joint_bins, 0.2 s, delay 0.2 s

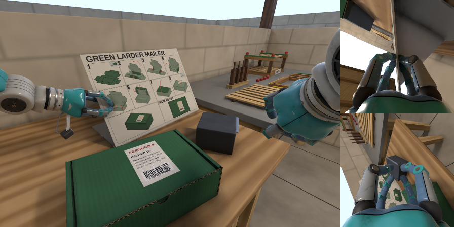R joints 14 -6 -24 126 152 95 69, 464 -159 931, 76 -12 -64, -34 77 -54, 25, tips 0 -19 123, 19 0 123, 0 19 123, -19 0 123. L joints 74 59 -111 78 66 26 8, 619 266 875, 66 -65 -38, -4 47 -88, 2, tips 0 6 123, 10 0 122, 0 -9 122, -7 0 123. Torso joints 450. Base. Head 7 25. Camera 168 12 1076, 90 12 -42, 13 -99 0

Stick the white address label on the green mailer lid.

128 128 128 128 128 128 128 50 128 128 128 128 128 128 128 128 128 128 128 128 128 129 128 129 128 128 127 0 128 128 128 128 128 128 128 128 128 128 128 128 128 128 128 128 128 128
